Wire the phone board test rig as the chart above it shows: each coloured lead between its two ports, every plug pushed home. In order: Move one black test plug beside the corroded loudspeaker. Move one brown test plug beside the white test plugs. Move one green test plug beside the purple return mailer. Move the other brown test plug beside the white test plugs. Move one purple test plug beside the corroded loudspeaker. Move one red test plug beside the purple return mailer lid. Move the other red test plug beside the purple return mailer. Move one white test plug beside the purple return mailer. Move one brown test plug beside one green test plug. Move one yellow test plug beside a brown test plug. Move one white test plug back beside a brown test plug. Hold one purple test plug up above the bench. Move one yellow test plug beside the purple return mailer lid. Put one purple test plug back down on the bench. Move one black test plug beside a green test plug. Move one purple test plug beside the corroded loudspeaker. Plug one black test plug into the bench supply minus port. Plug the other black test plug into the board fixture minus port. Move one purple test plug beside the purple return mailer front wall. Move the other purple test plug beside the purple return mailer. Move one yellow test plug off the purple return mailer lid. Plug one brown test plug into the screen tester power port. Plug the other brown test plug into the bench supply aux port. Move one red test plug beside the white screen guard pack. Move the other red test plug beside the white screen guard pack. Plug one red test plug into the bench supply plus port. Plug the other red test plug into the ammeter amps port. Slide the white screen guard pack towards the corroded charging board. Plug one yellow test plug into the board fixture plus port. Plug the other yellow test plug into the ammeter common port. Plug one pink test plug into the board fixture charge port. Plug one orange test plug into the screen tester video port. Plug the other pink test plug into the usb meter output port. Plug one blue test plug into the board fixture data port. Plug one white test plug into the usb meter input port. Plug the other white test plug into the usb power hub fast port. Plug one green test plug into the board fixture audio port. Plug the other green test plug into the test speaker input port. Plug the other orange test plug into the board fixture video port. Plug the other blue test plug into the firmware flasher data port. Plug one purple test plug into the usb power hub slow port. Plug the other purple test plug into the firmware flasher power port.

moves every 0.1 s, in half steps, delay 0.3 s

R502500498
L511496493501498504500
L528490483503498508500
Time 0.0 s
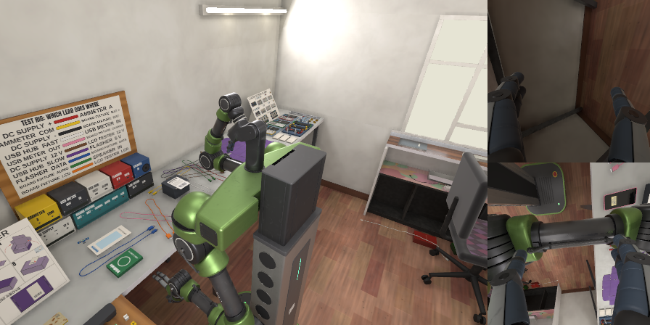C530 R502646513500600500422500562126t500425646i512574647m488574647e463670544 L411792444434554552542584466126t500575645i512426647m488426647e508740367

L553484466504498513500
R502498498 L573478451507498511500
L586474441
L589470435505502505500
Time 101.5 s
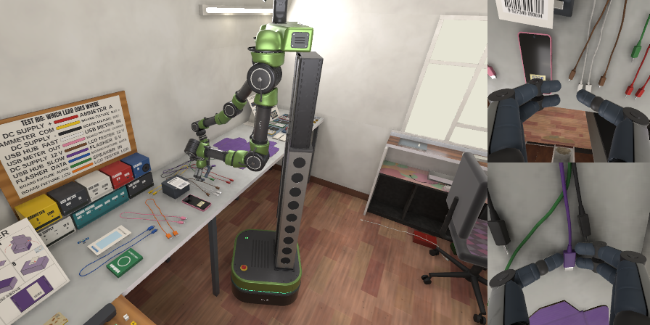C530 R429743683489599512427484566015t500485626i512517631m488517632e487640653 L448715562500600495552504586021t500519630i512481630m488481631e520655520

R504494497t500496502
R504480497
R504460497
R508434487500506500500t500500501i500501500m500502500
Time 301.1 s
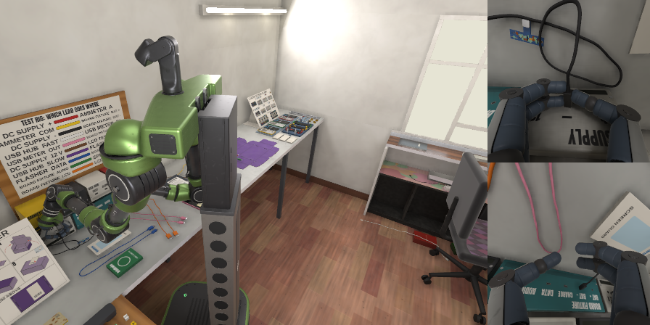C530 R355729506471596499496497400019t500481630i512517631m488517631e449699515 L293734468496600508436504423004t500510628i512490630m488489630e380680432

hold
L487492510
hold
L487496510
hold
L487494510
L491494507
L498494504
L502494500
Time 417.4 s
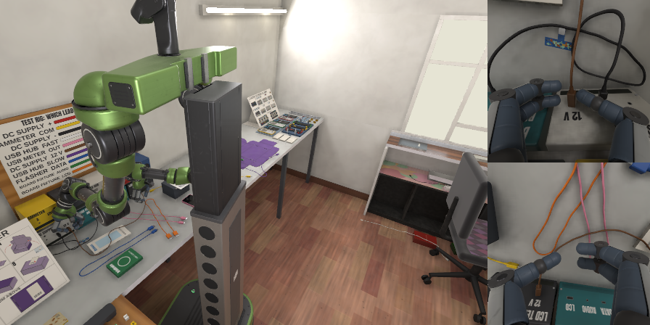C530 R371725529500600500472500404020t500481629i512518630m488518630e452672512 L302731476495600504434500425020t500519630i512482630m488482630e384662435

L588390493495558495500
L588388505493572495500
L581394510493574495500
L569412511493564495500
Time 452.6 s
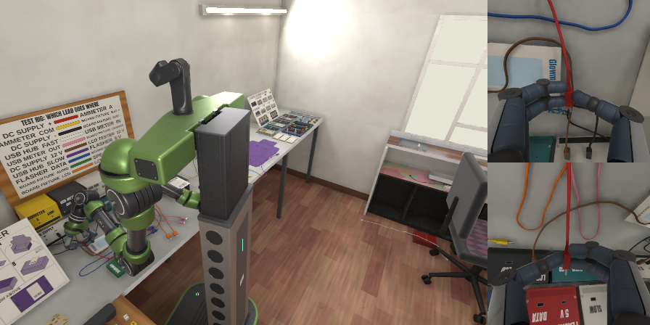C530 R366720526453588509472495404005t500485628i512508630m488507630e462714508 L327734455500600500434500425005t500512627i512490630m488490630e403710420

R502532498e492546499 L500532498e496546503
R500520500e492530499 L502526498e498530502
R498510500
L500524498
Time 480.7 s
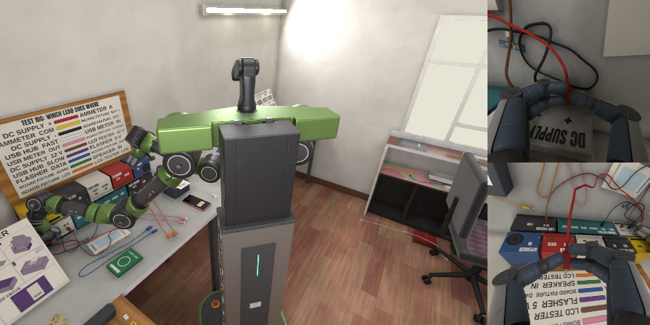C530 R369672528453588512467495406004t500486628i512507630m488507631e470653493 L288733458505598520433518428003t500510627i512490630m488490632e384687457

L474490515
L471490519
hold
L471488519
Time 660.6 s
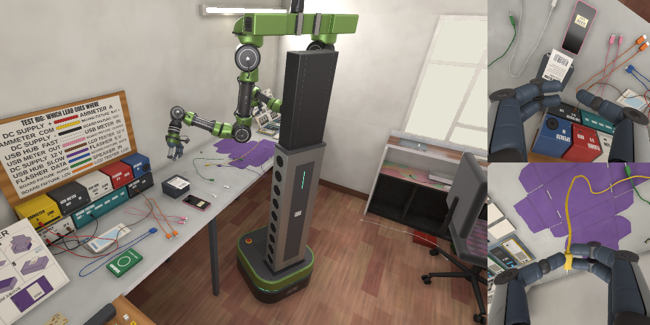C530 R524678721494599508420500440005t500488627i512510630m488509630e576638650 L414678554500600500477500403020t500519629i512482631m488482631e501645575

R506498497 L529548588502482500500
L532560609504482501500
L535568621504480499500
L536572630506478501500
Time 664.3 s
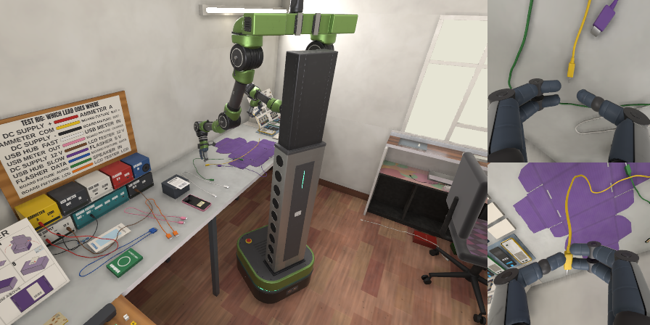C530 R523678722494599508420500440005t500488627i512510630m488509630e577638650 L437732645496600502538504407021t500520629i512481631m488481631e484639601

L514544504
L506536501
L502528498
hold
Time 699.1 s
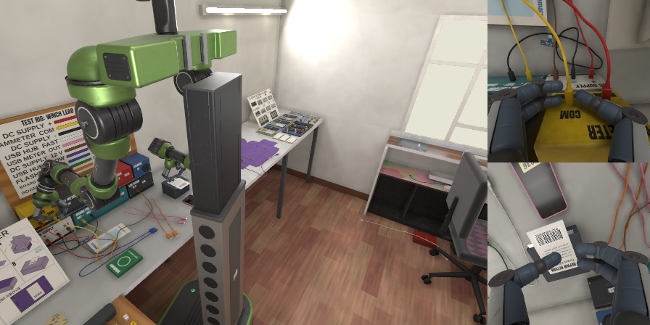C530 R409711556499600500424499435019t500481629i512518631m488518630e472656504 L295708470502600498434500425018t500518629i512483630m488483631e377646436

L569444463503488504500
L590444459509476509500
L597462466512462516500
L594480474516454518500
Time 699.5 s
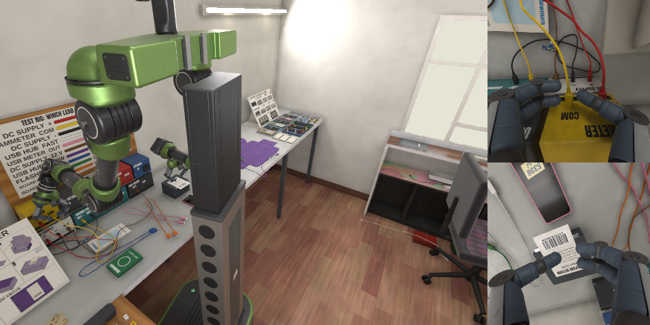C530 R411711556500600500422499437019t500481629i512518631m488518630e473656503 L298705467502600499434500425020t500519630i512482630m488482631e381648433

L577494484514456518500
L558500489510464513500
L533502494
hold
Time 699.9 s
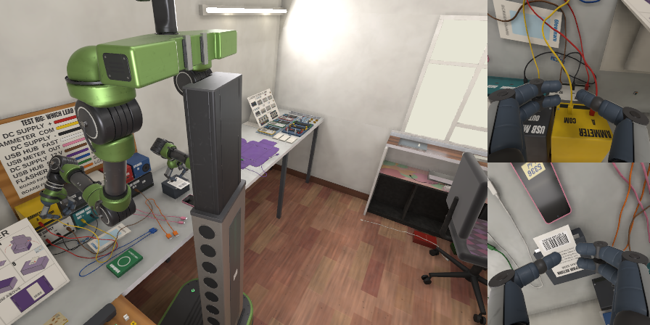C530 R411711556500600500422499437019t500481629i512518631m488518630e473656503 L313697462494600504448500415020t500519630i512482630m488482631e395655425

L506500499
L504498499500498500500
hold
hold
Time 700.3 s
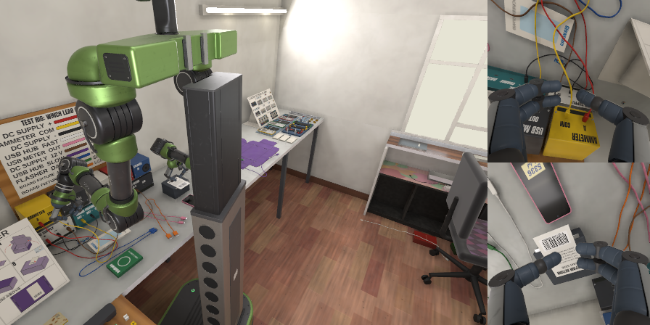C530 R411711556500600500422499437019t500481629i512518631m488518630e473656503 L319698461487599507461502408020t500519630i512482630m488482631e401657421

hold
B496501500
B485504500
B474507499
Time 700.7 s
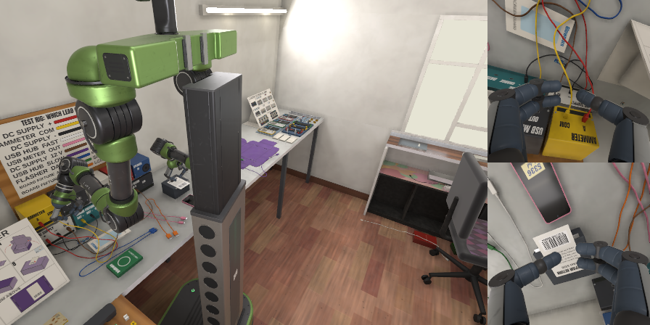C530 R411711556500600500422499437019t500481629i512518631m488518630e473656503 L320698461487599507462502407020t500519630i512482630m488482631e401657421

R509496493502500500500 B473508499
B482505500
hold
hold
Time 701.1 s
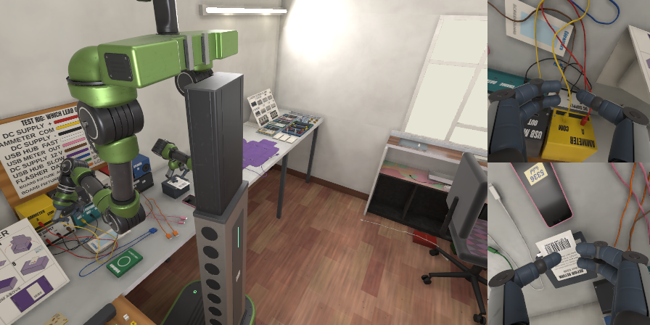C530 R415712554500600499422500437019t500481629i512518631m488518630e478656499 L323698459487599507462502407020t500519630i512482630m488482631e406657418

hold
hold
hold
hold
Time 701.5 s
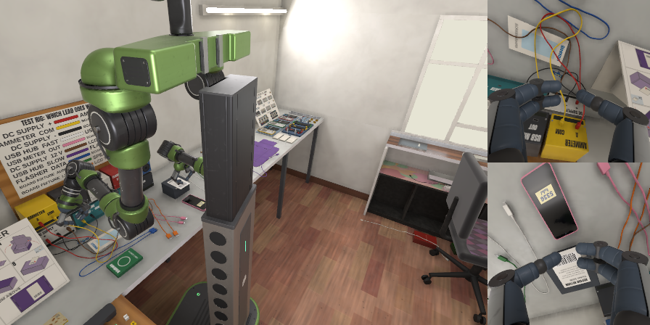C530 R421711549499600501422500437019t500481629i512518631m488518630e482656497 L330697454486599508462502407020t500519630i512482630m488482631e410657415

hold
R502498498
hold
hold
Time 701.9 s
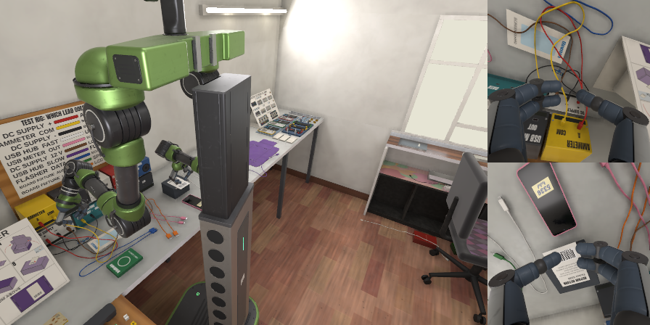C530 R420711551500600500422500437019t500481629i512518631m488518630e482656497 L328698455487599507462502407020t500519630i512482630m488482631e410657416

hold
hold
L516500502504488502500t500502500i500498500m500498500
L528504506507476505500
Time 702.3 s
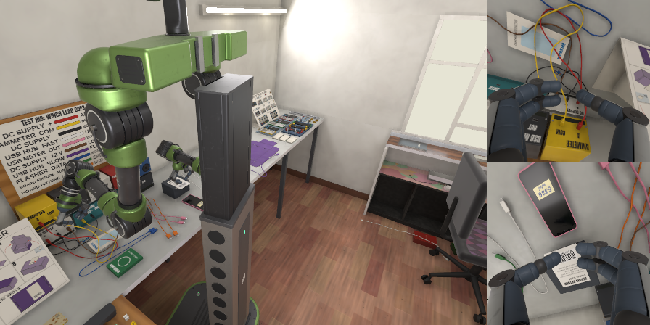C530 R420711550500600500422500437019t500481629i512518631m488518630e481656497 L328698455487599507462502407020t500519630i512482630m488482631e410657416

L541512511511466507500
L551518515513462508500
L556522519519460509500
L558522522525458511500
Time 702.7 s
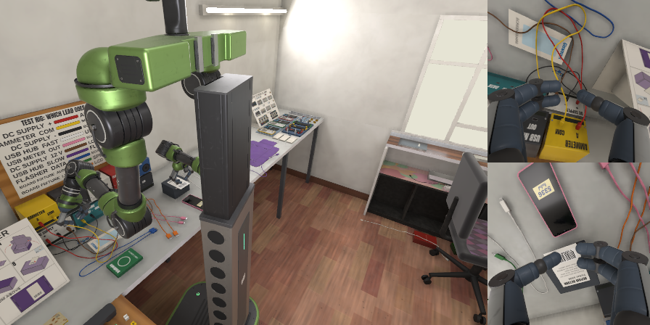C530 R420711550500600500422500437019t500481629i512518631m488518630e482656497 L330698456485599508467503406022t500520630i512481630m488481631e411657415

L561524524531454512500
L565524525537450511500
L569524527541444507500
L573524528542438503500
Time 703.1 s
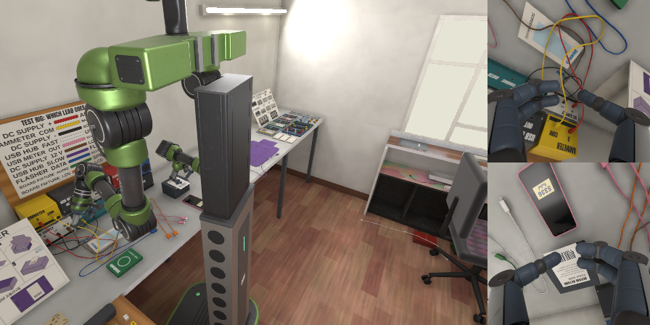C530 R420711551500600500422500437019t500481629i512518631m488518630e481656497 L338701459478597513488511401024t500521630i512480630m488480631e416658412

L577524530543432497500
L581522533541428493500
L582522535538422485500
L584520537533420478500
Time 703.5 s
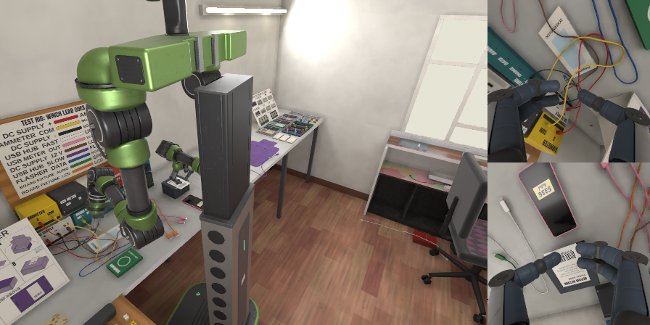C530 R420711550500600500422500437019t500481629i512518631m488518630e481656497 L348705464467591525516532407024t500521630i512480630m488480631e424659405

L581520541526418471500
L581520541518418466500
L579518542511420461500
L577518542505422458500
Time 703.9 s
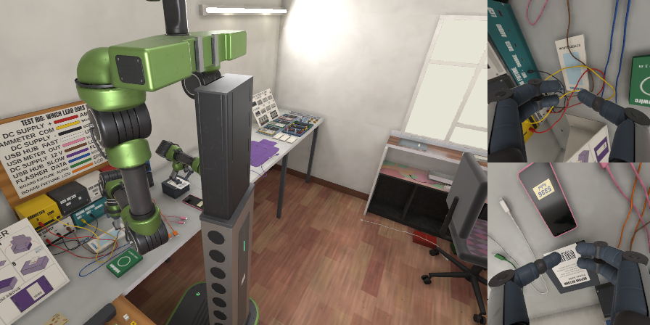C530 R420711550500600500422500437019t500481629i512518631m488518630e481656497 L361709470460587529554548430024t500521630i512480630m488480631e429658400

L573516542497426457500
L570516537489432458500
L569514531483438460500
L567512527481444461500
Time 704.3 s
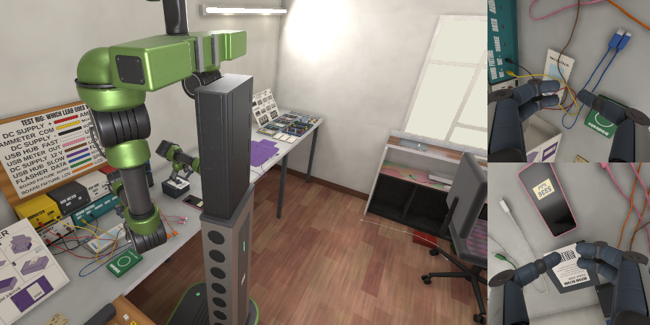C530 R420711550500600500422500437019t500481629i512518631m488518630e481656497 L372712475465591520583541462024t500521630i512480630m488480631e427659401

L565514527482444467500
L563516526485444474500
L565518530488442482500
L566518533491440489500
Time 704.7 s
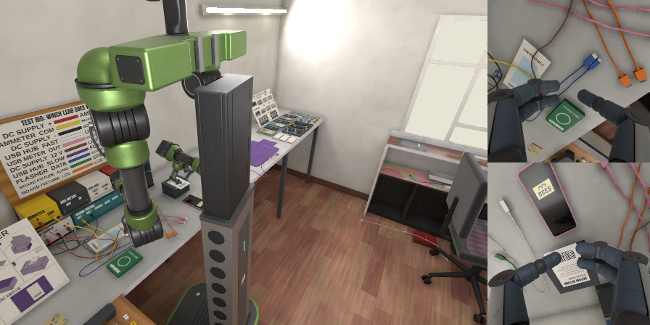C530 R420711551500600500422500437019t500481629i512518631m488518630e481656497 L385715482484599502599516499024t500521630i512480630m488480631e423659408

L568518533495436493500
L570518533498434498500
L570520533500432502500
L573520532499430504500
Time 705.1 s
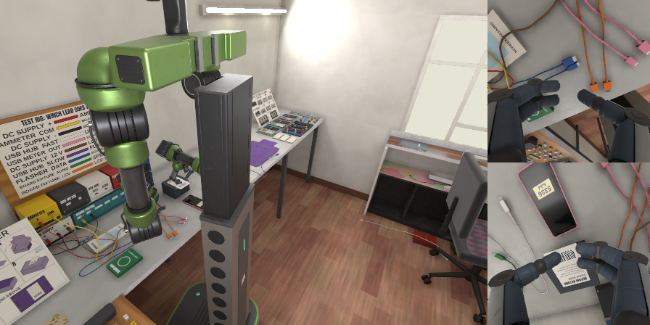C530 R420711551500600500422500437019t500481629i512518631m488518630e481656497 L396718486497600491595506530024t500521630i512480630m488480631e422658410

L573520532501428504500
L573520530503428504500
L571520531506430503500
L569520529506434501500
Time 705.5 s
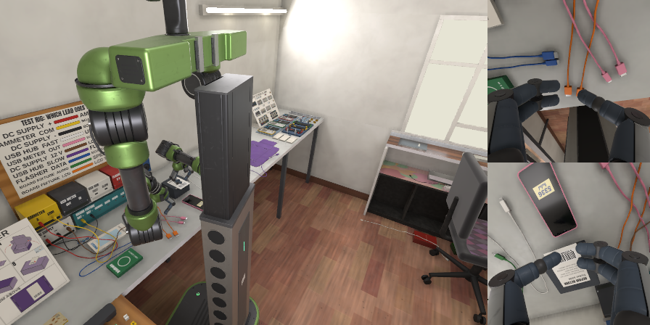C530 R420711551500600500422500437019t500481629i512518631m488518630e481656497 L406721491501599488580507559024t500521630i512480630m488480631e424659407

L563522528508440499500
L557524526508446497500
L550528521506456499500
L540530515504466501500
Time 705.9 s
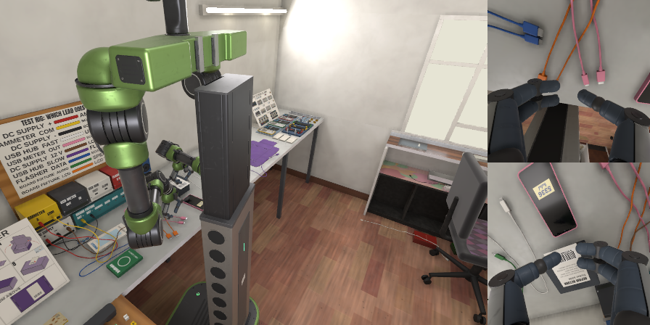C530 R420711551500600500422500437019t500481629i512518631m488518630e481656497 L419725497503599490547508588024t500521630i512480630m488480631e425659403

L525524507
L514514504502490500500
hold
hold
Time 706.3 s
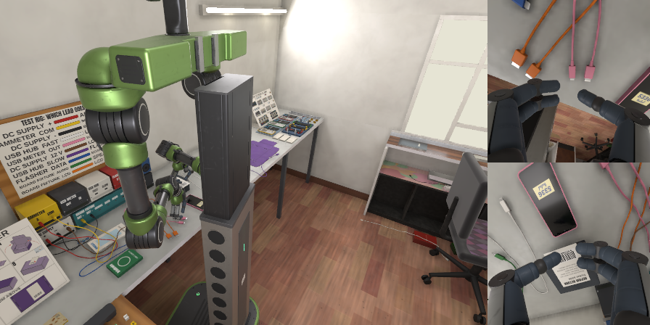C530 R420711551500600500422500437019t500481629i512518631m488518630e481656497 L427729501506600494522505598024t500521630i512480630m488480631e425659402

hold
hold
L500498498
hold
hold
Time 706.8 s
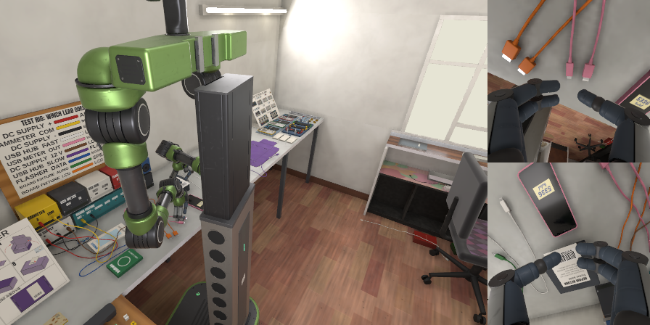C530 R420711551500600500422500437019t500481629i512518631m488518630e481656497 L429731502506600495517504598024t500521630i512480630m488480631e425659402

hold
L490514499500498500500
L478528499500494500500
L470544500500492500500
L469552502
L478550501
L490544501
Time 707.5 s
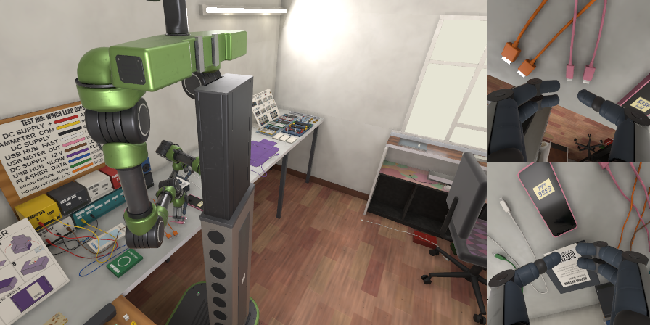C530 R420711551500600500422500437019t500481629i512518631m488518630e481656497 L427733502506600495516504599024t500521630i512480630m488480631e425659403

L496536498502498502500
L500530498
hold
hold
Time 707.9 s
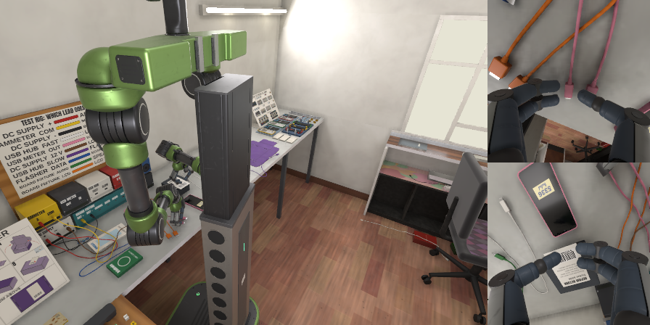C530 R420711551500600500422500437019t500481629i512518631m488518630e481656497 L423741502506600495514504599024t500521630i512480630m488480631e425659405

L502510498498500500500t500506504
Lt500507504i500500501
Lt500507505
Lt500508505i500500502
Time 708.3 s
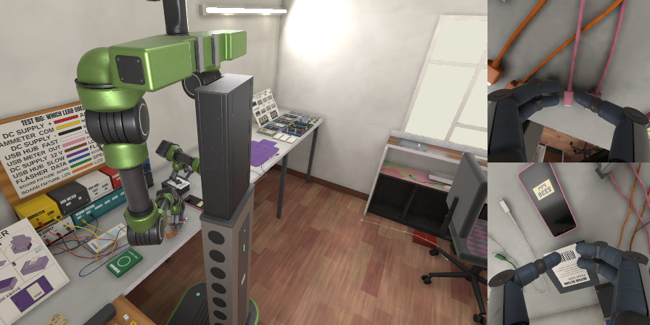C530 R420711550500600500422500437019t500481629i512518631m488518630e481656497 L423743502506600497513503599019t500516626i512480630m488480631e425659406

Lt500500503i500504501m500505500
Lt500499503
Lt500498503i500504501m500505500
Lt500498502i500504501m500505500
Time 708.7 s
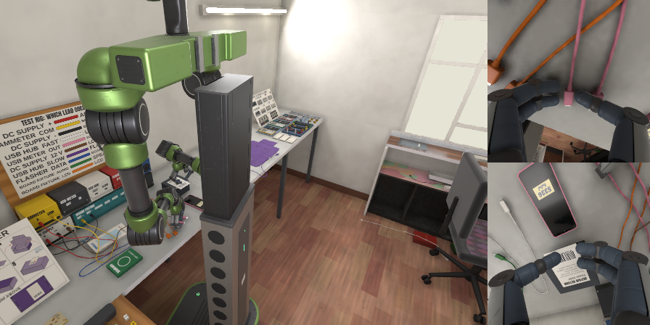C530 R420711550500600500422500437019t500481629i512518631m488518630e481656497 L423743502506600496513503599019t500517627i512481630m488480631e425659406

Lt500498502i500504501m500505500
L501510492t500502502i500504501m500500499
Lt500503502i500504501m500499500
Lt500502501i500500501m500501499
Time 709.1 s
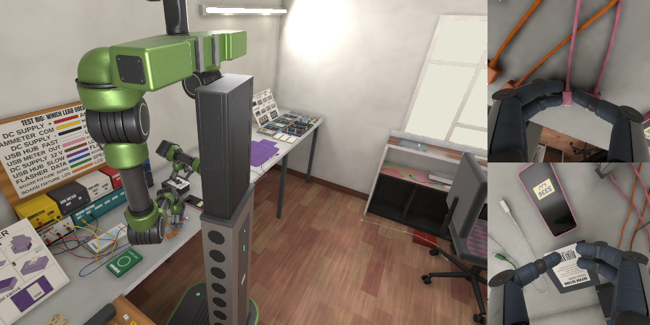C530 R420711551500600500422500437019t500481629i512518631m488518630e481656497 L423743503506600496513503599010t500513627i512485630m488486631e425659406

Lt500498500i500501499m500504499
Lt500495498i500502498m500507497
Lt500493497i500504498m500507497
Lt500494498
